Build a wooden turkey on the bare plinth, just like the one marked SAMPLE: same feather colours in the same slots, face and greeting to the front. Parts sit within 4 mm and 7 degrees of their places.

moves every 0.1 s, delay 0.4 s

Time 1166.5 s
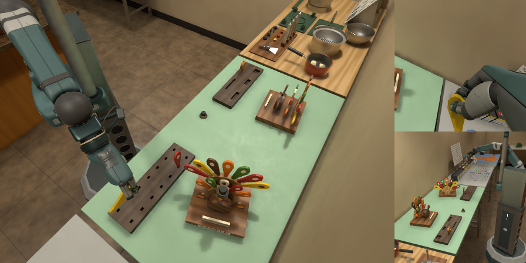C553 R460644314513599492556486419002t516539624i520557627m504556625e379583407

B469500521
B462500525
R501500501 B456499529
B449498533
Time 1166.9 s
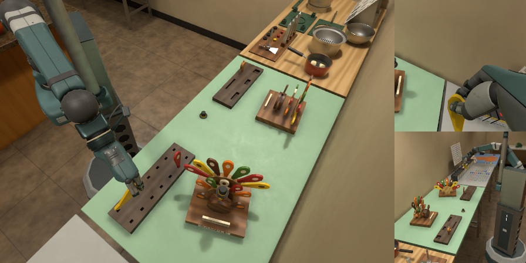C553 R466644318514599492557486419002t516539624i520557627m504556625e385583411

B444498534
B439498535
B436497537
B432497539
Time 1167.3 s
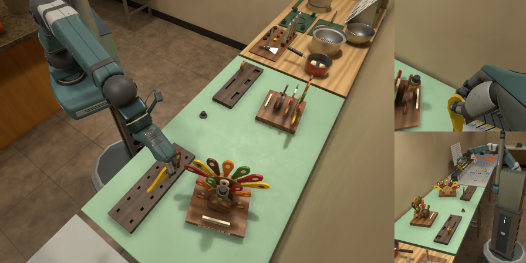C553 R491645335514599493562486423002t516539624i520557627m504556625e403583423

B430496538
B427496538
B427496537
B426496536
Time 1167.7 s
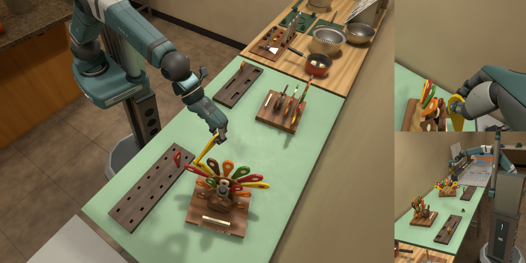C553 R526645363515599495569486429002t516539624i520557627m504556625e429583442

B427496535
B429497533
B431497531
B434497531
